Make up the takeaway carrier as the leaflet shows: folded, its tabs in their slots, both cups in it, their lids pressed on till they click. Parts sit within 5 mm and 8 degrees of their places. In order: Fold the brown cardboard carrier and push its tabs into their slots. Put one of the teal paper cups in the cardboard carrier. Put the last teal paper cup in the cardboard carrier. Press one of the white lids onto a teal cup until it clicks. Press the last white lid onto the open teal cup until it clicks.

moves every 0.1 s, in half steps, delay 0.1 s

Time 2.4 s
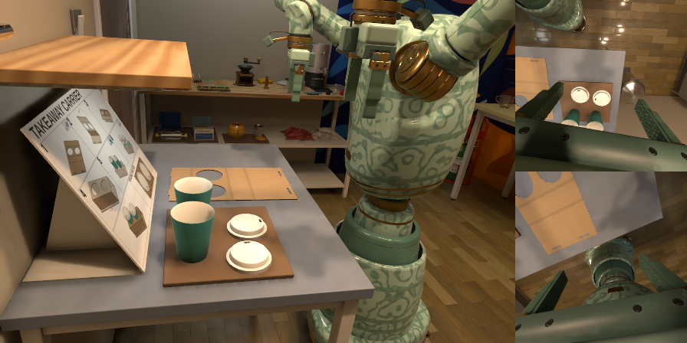C524 R527554510500600500499500600110e521486580 L543533400500600500501500400110e614464406

hold
B500503497
B501511491
L501500499 B501522482
B502532474
B503540467
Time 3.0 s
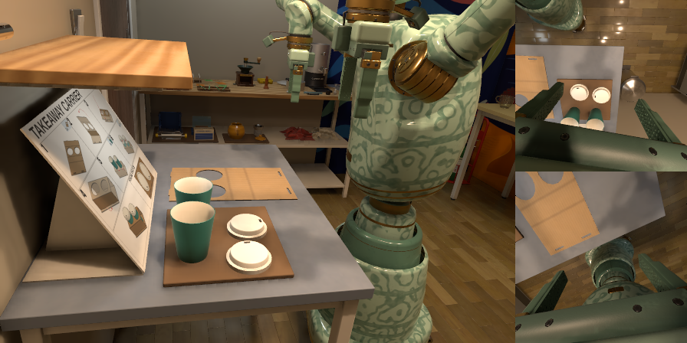C524 R526554507500600500503500600110e523487578 L538533397500600500497500400110e611464401

R501498499 B503544463
B503547460
B504547460
B504545462
B503540467
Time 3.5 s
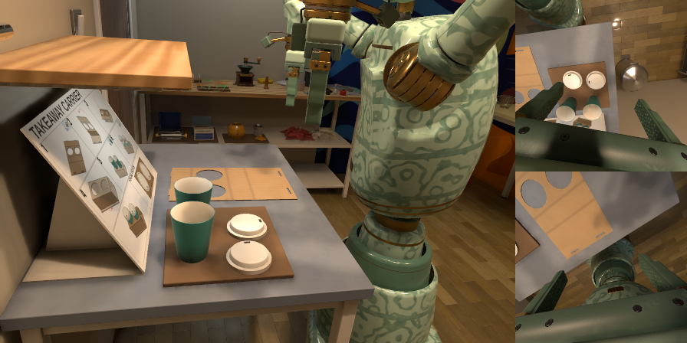C524 R524554495500600500517500598110e531486567 L520533384500600500483500402110e593464379

B502532474
B501522482
B500511491
hold
hold
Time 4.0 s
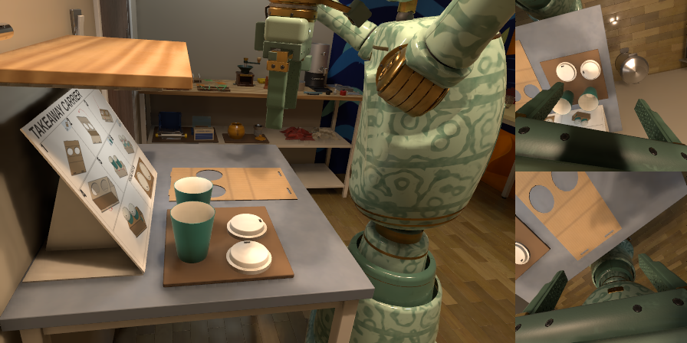C524 R522554488500600500525500597110e535486558 L510533379500600500476500403110e580464366

hold
hold
R497502497500500500460 L502504504500496497460
R483522493500494500460 L508530536498472487460e465492504
R464542487500488500460 L513560570497448476460e428496497
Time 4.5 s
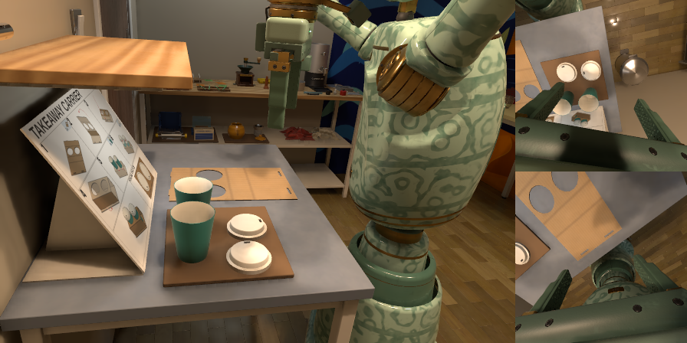C524 R521554488499600500524500597080e534487558 L510534380502600500480500402092e580463367

R454550483500486500471 L514574584501438469485e407518479
R452550482500486500500 L515574588505434467500e403540465
R453550480499486501500 L518574591508432470500e403552465
R455550482499486501500 L517572592512434471500e413552471
R455550482499486501500 L514572595517434472500e422566468
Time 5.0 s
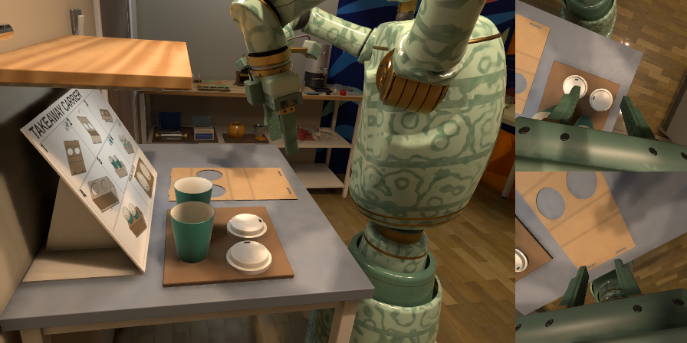C524 R509568484500600500511500599041e527499553 L514554404528595511538500408062e556469362

R455550482499486501500 L512572596520434475500e435590459
R455550482500486500500 L510572594523434477500e450604453
R453550480500486500500 L507570597526434480500e460594464
R452550482499486501500 L505568597529434483500e465580477
R454550483499488501500 L502568598530434487500
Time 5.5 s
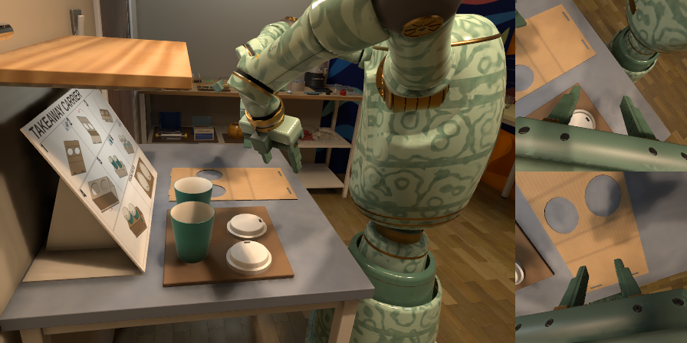C524 R496583479501600500497500600041e523513545 L517574430531582548585500447062e538491353

R455548482499488501500 L500568594531434492500
R456548483499486501500 L497566588531434495500
R458546484499486501500 L494560583531438498500
R461542484500488503500 L495554575528444501500
R469532486500492503500 L498542557521456503500
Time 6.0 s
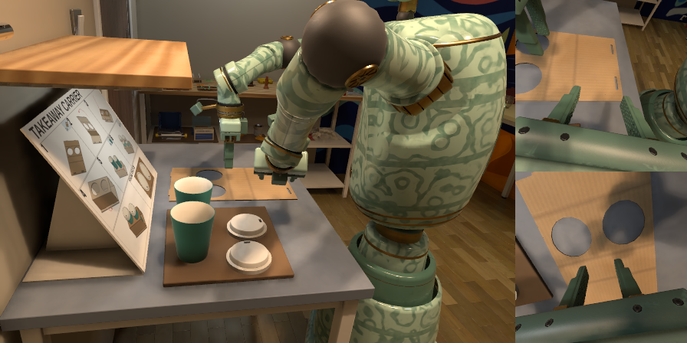C524 R484596475501600500485500599041e521526535 L516592454499563577600500502062e523506357

R485516492499496501500 L500520527511476502500
hold
hold
hold
hold
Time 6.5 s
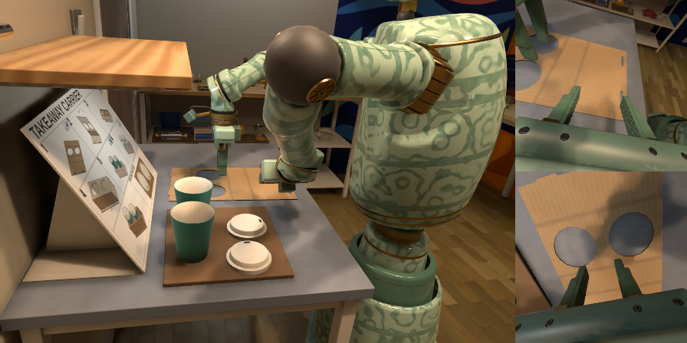C524 R481599473500600500482500598041e522530531 L516596459486557581598500517062e513514364

R479508503500502500500 L493528520
R461520505 L487552536e442536569
R465532504499502501500 L489550530e441522582
R480534501 L495536517e450500581
R493526499 L503526505e460492579
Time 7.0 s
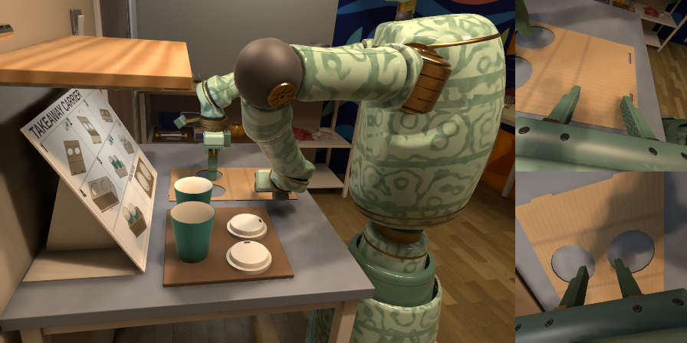C524 R475605474500600500484500599041e522534527 L514605465486557581598500517062e504518376

R499520499 L503522500e468492573
R497512500 L499524499e479500548
R497506500 Le489506525
hold
hold
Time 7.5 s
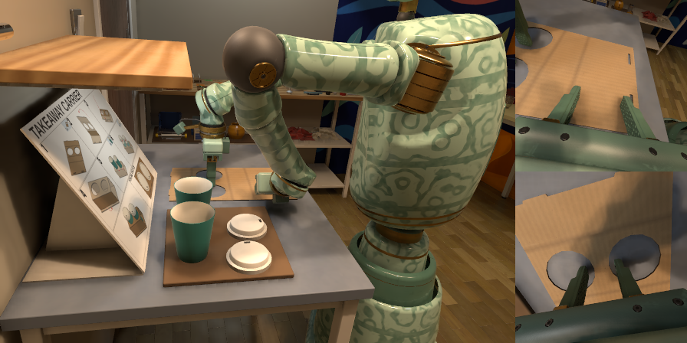C524 R474608474500600500484500599041e523537525 L514606466485554583599501517062e498516388

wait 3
R497498500
hold
R497500500
hold
hold
R499502499
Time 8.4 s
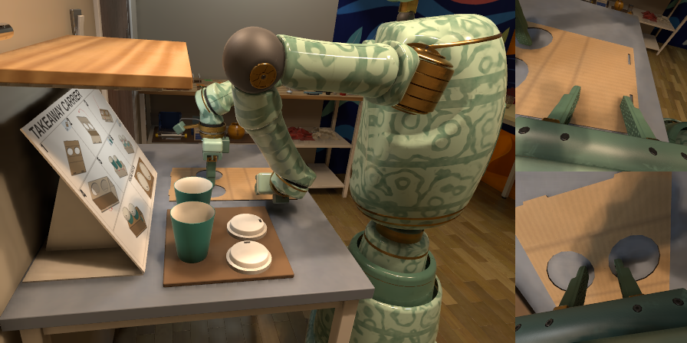C524 R474608474500600500484500599041e523537525 L514606466485554583599501517062e498516388

hold
R497502500
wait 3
R499502499
R499504499
hold
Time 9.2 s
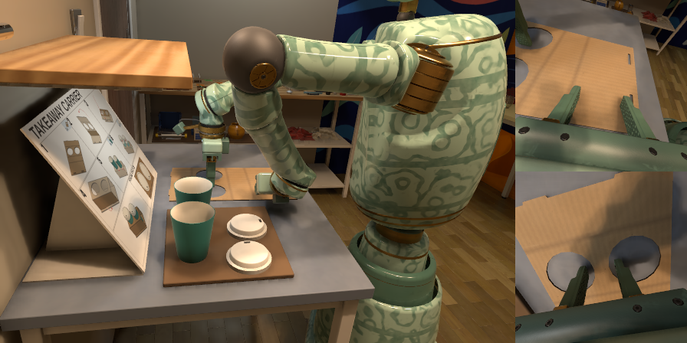C524 R474609474500600500484500599041e523537524 L514606466485554583599501517062e498516388

hold
hold
R499502501
R499504501
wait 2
R499502499500500500480
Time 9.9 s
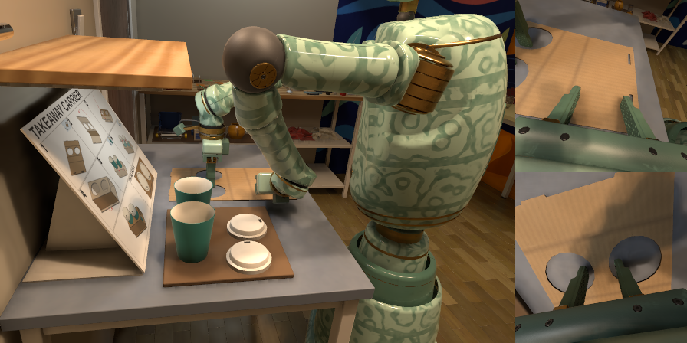C524 R474609474500600500484500599041e523538524 L514606466485554583599501517062e498516388

hold
R499502499
hold
R499492499500500503500
R500476500499500510500
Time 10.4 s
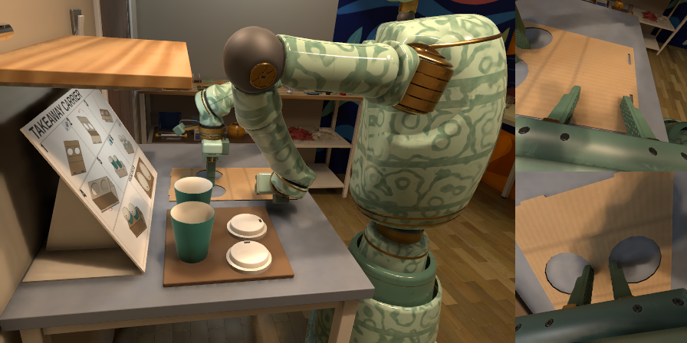C524 R474609474499600500484500599025e523538524 L514606466485554583599501517062e498516388

R501460501496500520500
R506450502495500530500
R514444505495502536500
R524436506493502542500
R536434508492500546500
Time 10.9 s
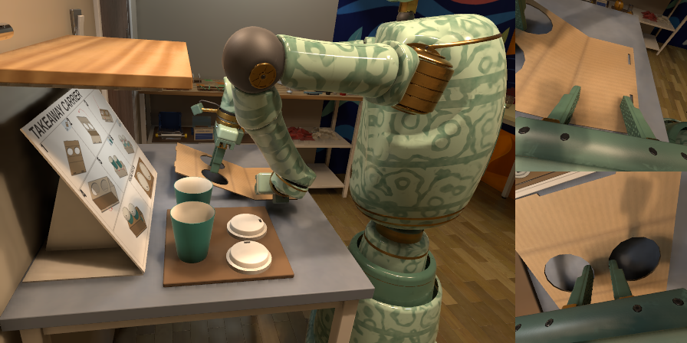C524 R477597474471596496484500599026e522529538 L514606466485554583599501517062e498516388

R545440510493500547500
R550450512493500550500
R555460514493500550500
R556470512494500546500
R552480511494500540500
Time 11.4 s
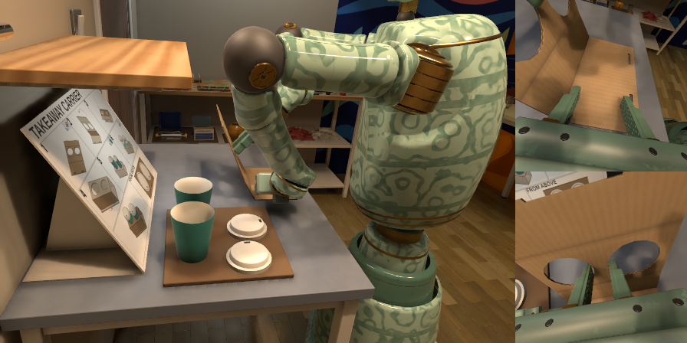C524 R491584477431571489484500599025e523518550 L514606466485554583599501517062e498516388

R537488506495500530500
R521492503498498517500
R508496499501498508512
hold
hold
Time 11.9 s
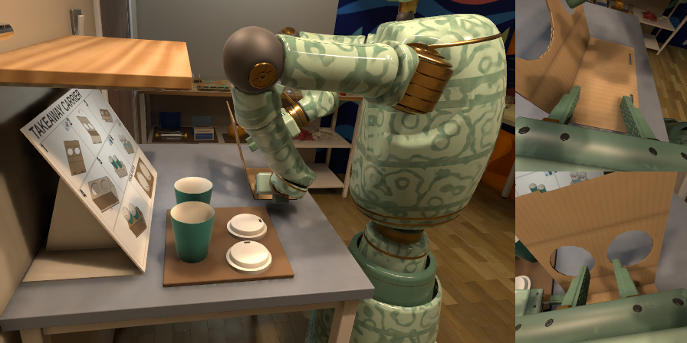C524 R498581478418556486484501599037e523521548 L514606466485554583599501517062e498516388

hold
hold
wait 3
R497502500
R497504500
hold
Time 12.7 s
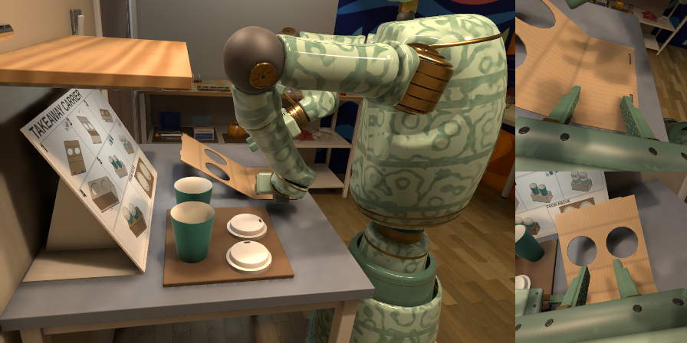C524 R498581478418556486484500599037e522521548 L514606466485554583599501517062e498516388

hold
hold
R476508527476516476479
R454514552452534455500
R446514561443538447500e538506614
R444514557441538446500e545508604
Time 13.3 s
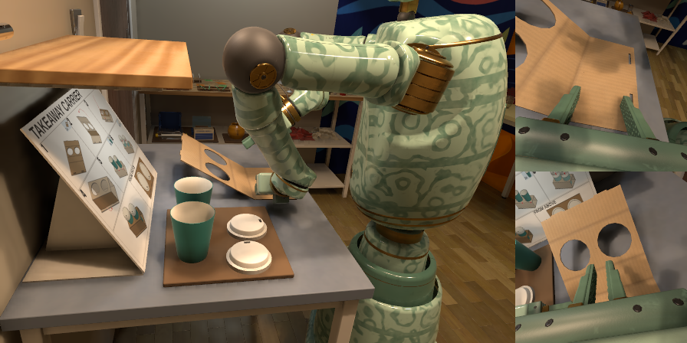C524 R494583483427566486498519598016e525522559 L514606466485554583599501517062e498516388

R445512553441538446500e545512588
R448510553440538447500e543516570
R445510553440538447500
R442508548440538447500
R440512538442536448500
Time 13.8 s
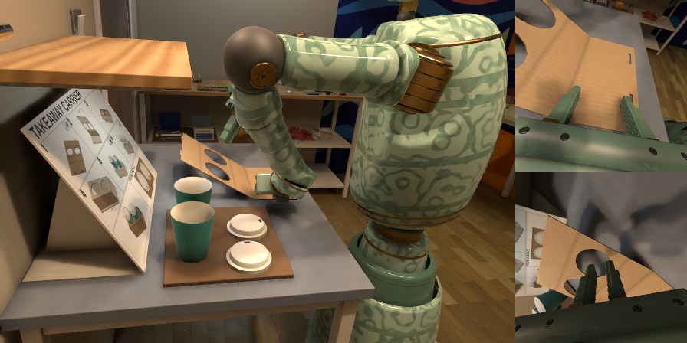C524 R479587499457583464550555567016e537526581 L514606466485554583599501517062e498516388

R437516529441538446500
R437524514441538446500
R435530496440538447500
R435530477442536448500
R438526461447534451500e473572412
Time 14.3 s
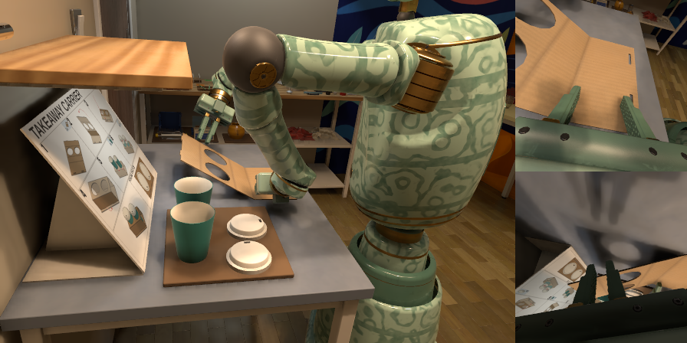C524 R463592506478569431591541512016e537541577 L514606466485554583599501517062e498516388

R447520442467522468500e473556401
R460512430489508488500e472522408
R487476448508498497500e479482463
R514438475518494497500e490452520
R535422494522492496500
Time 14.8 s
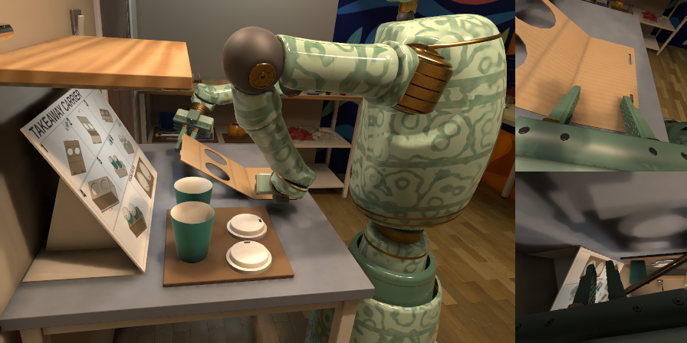C524 R451594493481556420598517489016e530550557 L514606466485554583599501517062e498516388

R546420496524488494500
R559422494524488494500
R569428494522488493500
R581436499521488492500
R589444502519490493500e517428541
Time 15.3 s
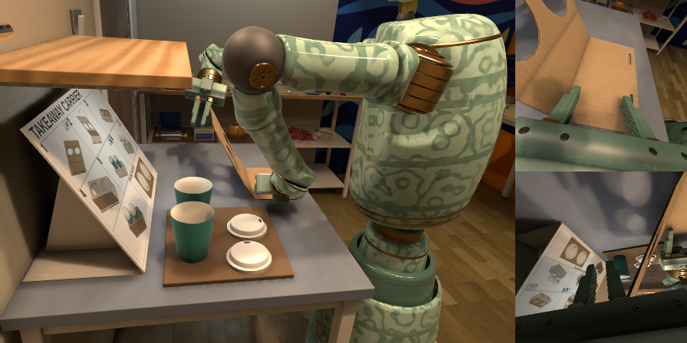C524 R465573491490572432599514501016e530532569 L514606466485554583599501517062e498516388

R592456501519492493500e519424536
R599464500522492493503
R602474497529492491500
R603486498538492491515
R602506502546492493500
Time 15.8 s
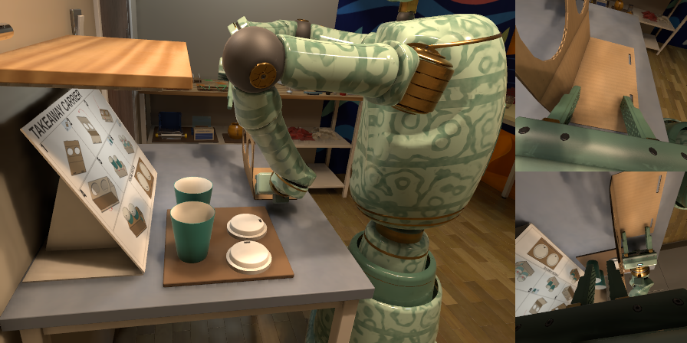C524 R490561491499585447599508510019e535512577 L514606466485554583599501517062e498516388

R600526505551494497516e505396449
R593548507551496500500e511368419
R580564512544500502512e519366388
R560574513534502504500e517400379
R542580513526500501503e508440382
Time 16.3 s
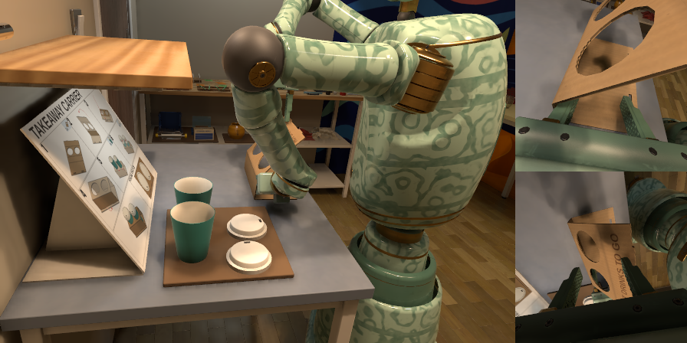C524 R516569492501599487599501515061e537482560 L515606466485554583599501517062e498516389

R530580511516500500500e501472397
R520576507e493498417
R513572503e489512431
R504566501e486520437
R500554500
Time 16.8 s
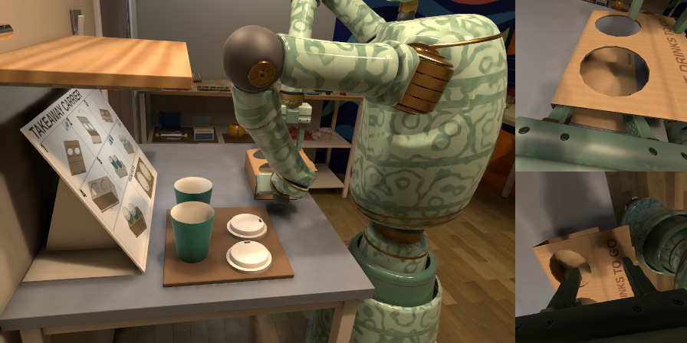C524 R524588495500600500599500514064e537476533 L514606466485554583599501517062e498516389

R496540499500498500486
R496532499
R496530499500500500473
R490526499e497514470
R493524499e496514478
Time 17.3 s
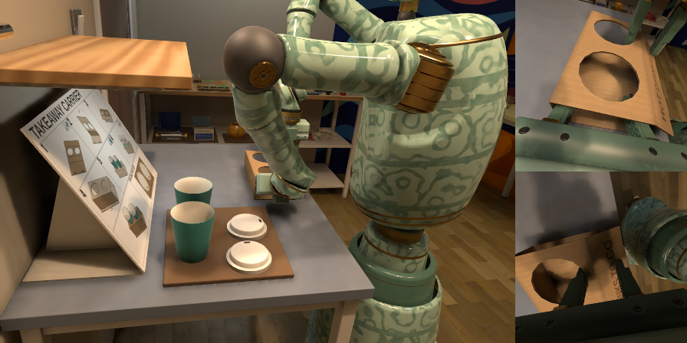C524 R524601494500600500599500515039e534481526 L514606466485554583599501517062e498516388

R491512498
R490498499501500501481
R490492499500500503500
R493496499
R493492499
